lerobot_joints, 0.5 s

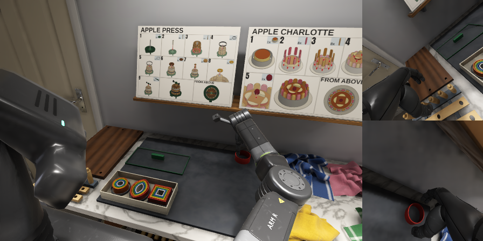R joints 86 24 -74 51 49 -65 45, 731 -240 950, 6 -1 -100, 97 -25 6, 71, tips 15 4 125, 24 89 125, 6 89 125, -10 41 66, -21 39 60. L joints 89 87 -75 120 75 -67 35, 432 382 1005, 1 -1 -100, -100 3 -1, 63, tips 15 -7 124, 24 -86 125, 6 -86 125, -10 -40 66, -21 -39 60. Torso joints 270. Base. Camera -76 -231 1505, 83 27 -48, 30 -95 -2
{"right_j1.pos": 85.8, "right_j2.pos": 24.1, "right_j3.pos": -73.9, "right_j4.pos": 51.2, "right_j5.pos": 49.4, "right_j6.pos": -64.9, "right_j7.pos": 44.6, "right_grip.pos": 74, "right_thumb_x.pos": 14.8, "right_thumb_y.pos": 3.6, "right_thumb_z.pos": 124.5, "right_index_x.pos": 23.7, "right_index_y.pos": 89.5, "right_index_z.pos": 125.5, "right_middle_x.pos": 6.3, "right_middle_y.pos": 89.4, "right_middle_z.pos": 125.3, "right_ring_x.pos": -10.2, "right_ring_y.pos": 40.6, "right_ring_z.pos": 65.7, "right_little_x.pos": -21.1, "right_little_y.pos": 39.2, "right_little_z.pos": 59.8, "left_j1.pos": 88.6, "left_j2.pos": 86.6, "left_j3.pos": -74.9, "left_j4.pos": 120.0, "left_j5.pos": 74.7, "left_j6.pos": -67.4, "left_j7.pos": 34.9, "left_grip.pos": 66, "left_thumb_x.pos": 14.8, "left_thumb_y.pos": -7.3, "left_thumb_z.pos": 124.1, "left_index_x.pos": 23.6, "left_index_y.pos": -85.5, "left_index_z.pos": 125.4, "left_middle_x.pos": 6.3, "left_middle_y.pos": -85.8, "left_middle_z.pos": 125.4, "left_ring_x.pos": -9.9, "left_ring_y.pos": -40.5, "left_ring_z.pos": 65.8, "left_little_x.pos": -21.5, "left_little_y.pos": -38.8, "left_little_z.pos": 59.9, "t1.pos": 270.5, "forward.pos": 0.0, "left.pos": 0.0, "turn_left.pos": 0.0}

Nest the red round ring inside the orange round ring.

{"right_j1.pos": 84.9, "right_j2.pos": 21.6, "right_j3.pos": -73.7, "right_j4.pos": 44.2, "right_j5.pos": 48.9, "right_j6.pos": -60.8, "right_j7.pos": 42.0, "right_grip.pos": 74, "right_thumb_x.pos": 14.9, "right_thumb_y.pos": 3.3, "right_thumb_z.pos": 124.5, "right_index_x.pos": 23.6, "right_index_y.pos": 89.7, "right_index_z.pos": 125.5, "right_middle_x.pos": 6.2, "right_middle_y.pos": 89.0, "right_middle_z.pos": 125.3, "right_ring_x.pos": -10.3, "right_ring_y.pos": 40.7, "right_ring_z.pos": 65.1, "right_little_x.pos": -20.8, "right_little_y.pos": 39.2, "right_little_z.pos": 59.7, "left_j1.pos": 88.6, "left_j2.pos": 86.7, "left_j3.pos": -74.9, "left_j4.pos": 120.0, "left_j5.pos": 74.7, "left_j6.pos": -67.4, "left_j7.pos": 34.9, "left_grip.pos": 67, "left_thumb_x.pos": 15.0, "left_thumb_y.pos": -7.5, "left_thumb_z.pos": 124.1, "left_index_x.pos": 23.6, "left_index_y.pos": -85.7, "left_index_z.pos": 125.4, "left_middle_x.pos": 6.2, "left_middle_y.pos": -86.0, "left_middle_z.pos": 125.4, "left_ring_x.pos": -10.1, "left_ring_y.pos": -40.4, "left_ring_z.pos": 64.9, "left_little_x.pos": -21.3, "left_little_y.pos": -38.7, "left_little_z.pos": 60.0, "t1.pos": 270.5, "forward.pos": -0.1, "left.pos": -0.1, "turn_left.pos": 0.0}
